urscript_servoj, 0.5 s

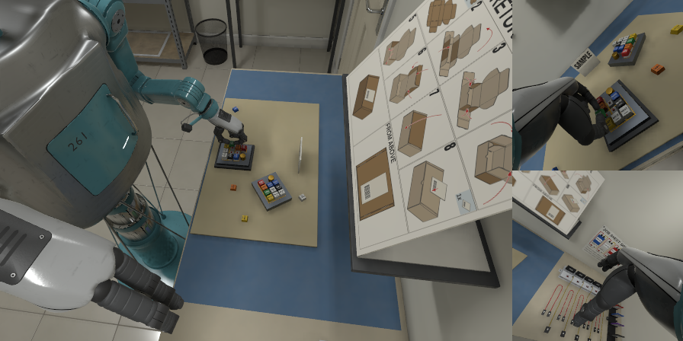R joints 126 54 -80 97 -92 97 -138, 472 -287 529, 0 0 -100, 100 0 0, 96, tips 15 -12 123, 21 106 124, 4 106 125. L joints -18 13 -5 134 -5 -78 25, 331 256 49, 0 0 -100, -97 -22 0, 4, tips 18 -33 107, 19 -58 109, 6 -44 68. Torso joints 403. Base. Camera 628 -307 818, -20 52 -83, 95 32 -3
servoj([2.1966, 0.9438, -1.3912, 1.6916, -1.6041, 1.6893, -2.4001]) # right
rq_move(0) # right
set_thumb([0.015, -0.012, 0.123]) # right
set_index([0.021, 0.106, 0.124]) # right
set_middle([0.004, 0.106, 0.125]) # right
servoj([-0.3077, 0.2233, -0.0860, 2.3448, -0.0866, -1.3568, 0.4355]) # left
rq_move(245) # left
set_thumb([0.018, -0.033, 0.107]) # left
set_index([0.019, -0.058, 0.109]) # left
set_middle([0.006, -0.044, 0.068]) # left
set_torso([0.403])
set_base([0.000, 0.000, 0.0000])

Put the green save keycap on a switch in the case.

servoj([2.1956, 0.9445, -1.3914, 1.6928, -1.6044, 1.6884, -2.3998]) # right
servoj([-0.2917, 0.2278, -0.1458, 2.3226, -0.1745, -1.3812, 0.5565]) # left
rq_move(255) # left
set_thumb([0.018, -0.034, 0.106]) # left
set_index([0.019, -0.055, 0.107]) # left
